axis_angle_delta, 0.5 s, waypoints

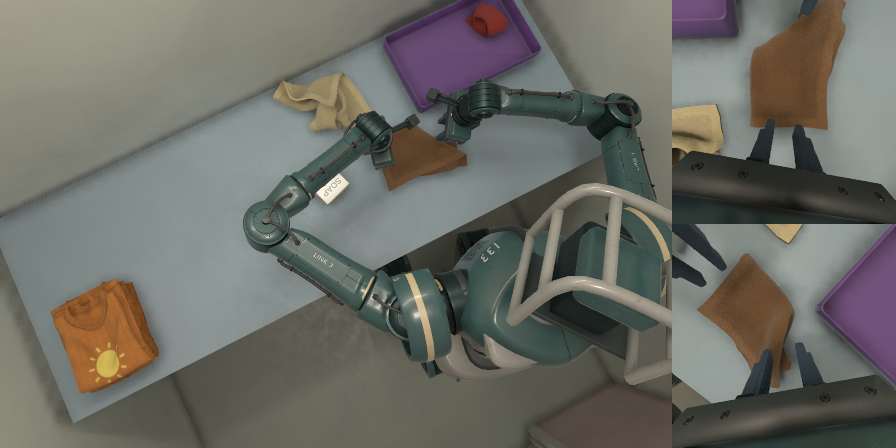R 440 -8 894, 8 18 -98, 92 -40 0, 32. L 424 142 877, -1 -22 -97, -100 6 -1, 26. Base. Camera 129 351 2061, 13 -4 -99, -25 -97 0

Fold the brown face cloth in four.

right position: -4.6 -2.4 -1.0; rotation: -0.06 0.09 -0.99 33.8
left position: -3.9 -0.1 -0.2; rotation: 0.27 -0.03 -0.96 17.0
base: 0.0 0.0 0.0
